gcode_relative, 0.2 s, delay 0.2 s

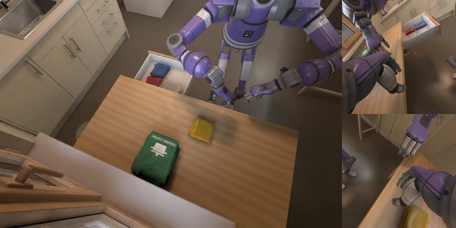R 476 -127 930, -2 -22 -97, 16 96 -22, 39, tips 15 20 124, 21 74 125, 4 74 126, -13 75 121. L 437 56 933, 1 0 -100, -13 99 0, 40, tips 15 -19 124, 21 -75 125, 4 -74 125, -13 -75 121. Base. Camera 1017 -227 1816, -41 -16 -90, -19 98 -8

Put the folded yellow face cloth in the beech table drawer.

T1 G91 G1 X35.7 Y-6.3 Z-4.0 A-0.3 B-1.2 C-0.4 S40.0
T2 G91 G1 X0.0 Y0.0 Z0.0 A0.0 B0.0 C0.0 S40.3
